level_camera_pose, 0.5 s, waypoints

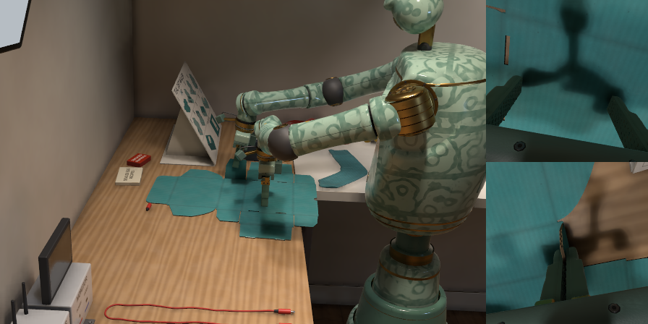R 12 815 2012, -17 98 2, 7 -1 100, 2. L 104 849 1847, 0 100 -2, 7 2 100, 101. Base. Camera 874, 2 37 93, 100 -4 0
R503704753483598502507499600002 L526712712500600498507502600101 B500500500

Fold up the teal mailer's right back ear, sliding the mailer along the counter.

R505704751482598501499499600000 L531712712500600498499502600101
